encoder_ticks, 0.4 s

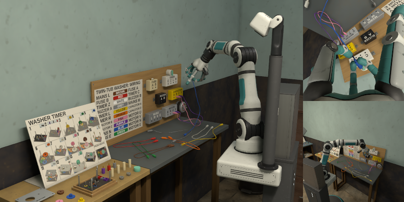R joints 51 10 84 27 61 -49, 521 -417 330, 58 -10 -81, 80 -13 59, 19, tips 0 -17 132, 111 -36 131, 11 14 133, -11 14 133, -110 -35 132. Torso joints 528. Base. Camera -268 1811 721, 42 -88 -22, -90 -43 0
2631,2157,2999,2351,2745,1486,19,0,-17,132,111,-36,131,11,14,133,-11,14,133,-110,-35,132,528,0,0,2048

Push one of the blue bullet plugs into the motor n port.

2576,2189,3125,2357,2586,1474,17,0,-17,132,114,-37,128,-11,10,120,11,11,121,-113,-37,128,528,0,0,2048
